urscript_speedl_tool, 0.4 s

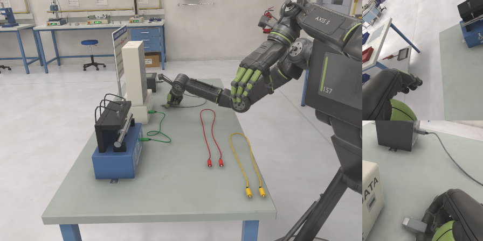R -94 570 1425, -44 90 5, 15 2 99, 4, tips 18 32 106, 18 60 107, 6 44 71, -10 40 63, -21 39 57. L 180 258 725, 0 100 0, 91 0 41, 96, tips 15 12 123, 21 -106 124, 4 -106 125, -13 -107 122, -28 -104 102. Base. Camera 1446, -1 41 91, 100 3 0

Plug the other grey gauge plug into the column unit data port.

speedl(in_tool([-0.001, 0.001, -0.001, 0.00, 0.00, 0.00]), a=5) # right
rq_move(255) # right
set_thumb([0.000, -0.002, 0.003]) # right
set_index([0.000, -0.001, 0.002]) # right
set_middle([0.000, 0.000, -0.012]) # right
set_ring([0.000, 0.000, -0.008]) # right
set_little([0.001, 0.002, -0.007]) # right
speedl(in_tool([0.000, 0.000, 0.000, 0.00, 0.00, 0.00]), a=5) # left
rq_move(0) # left
set_thumb([0.000, 0.000, 0.000]) # left
set_index([0.000, 0.000, 0.000]) # left
set_middle([0.000, 0.000, 0.000]) # left
set_ring([0.000, 0.000, 0.000]) # left
set_little([0.000, 0.000, 0.000]) # left
set_base([0.000, 0.000, 0.000])
